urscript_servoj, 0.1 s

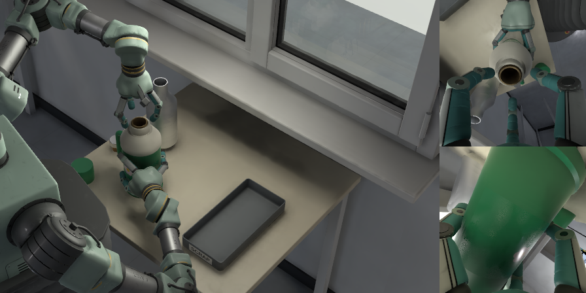R joints 38 18 -69 98 -115 21 55, 445 175 96, 22 96 -18, -97 22 -1, 102, tips 0 -83 143, 30 37 148, -31 34 147. L joints 112 38 -103 108 -106 104 -129, 463 176 265, 0 0 -100, -96 -27 0, 70, tips 0 43 147, 37 -22 147, -37 -22 147. Torso joints 284. Base. Camera -229 -1083 1509, 44 57 -69, 80 -59 3
servoj([0.6618, 0.3120, -1.2071, 1.7125, -2.0030, 0.3637, 0.9580]) # right
rq_move(72) # right
set_thumb([0.000, -0.083, 0.143]) # right
set_index([0.030, 0.037, 0.148]) # right
set_middle([-0.031, 0.034, 0.147]) # right
servoj([1.9515, 0.6687, -1.7965, 1.8890, -1.8536, 1.8117, -2.2567]) # left
rq_move(129) # left
set_thumb([0.000, 0.043, 0.147]) # left
set_index([0.037, -0.022, 0.147]) # left
set_middle([-0.037, -0.022, 0.147]) # left
set_torso([0.284])
set_base([0.000, 0.000, 0.0000])

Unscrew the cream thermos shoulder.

servoj([0.6570, 0.3125, -1.2114, 1.7075, -1.9836, 0.3525, 0.9485]) # right
rq_move(99) # right
set_thumb([-0.003, -0.030, 0.148]) # right
set_index([0.029, -0.007, 0.142]) # right
set_middle([-0.010, -0.012, 0.131]) # right
servoj([1.8886, 0.6548, -1.8018, 1.8879, -1.8827, 1.7557, -2.2278]) # left
rq_move(145) # left
set_thumb([0.000, 0.039, 0.147]) # left
set_index([0.034, -0.020, 0.147]) # left
set_middle([-0.034, -0.019, 0.147]) # left
set_base([0.000, 0.000, -0.0003])
